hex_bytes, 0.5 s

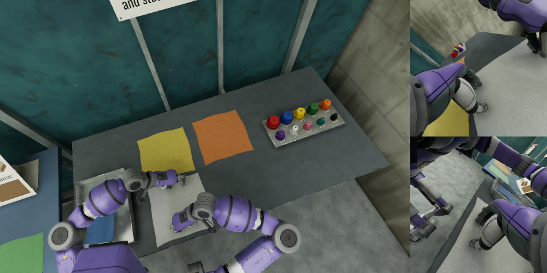R -154 974 95, 0 100 -1, -95 0 -30, 45, tips 15 17 125, 24 77 126, 6 77 125, -10 41 66. L -207 969 268, 14 99 5, -94 15 -29, 45, tips 15 -17 124, 24 -77 125, 6 -77 125, -10 -40 66. Base. Camera 989, -7 88 47, 100 8 0

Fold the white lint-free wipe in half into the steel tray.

80380581B80080080087A8008008008008008008008008008008008007FB7FE82580A8007FE878800800800800800800800800800800800800800800800
